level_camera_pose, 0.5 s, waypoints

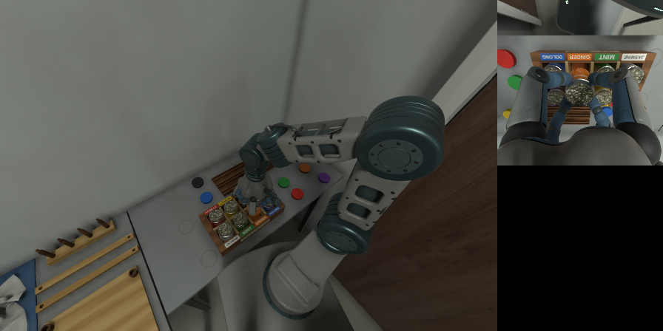R 21 616 343, 0 100 0, -99 0 15, 45, tips 0 -33 156, 32 0 157, 0 32 157, -33 0 157. Base. Camera 756, 0 77 64, 100 0 0
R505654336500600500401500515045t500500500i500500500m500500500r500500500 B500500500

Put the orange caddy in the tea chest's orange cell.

R505658336500600500401500515030t500514494i475500489m500476489r525500489
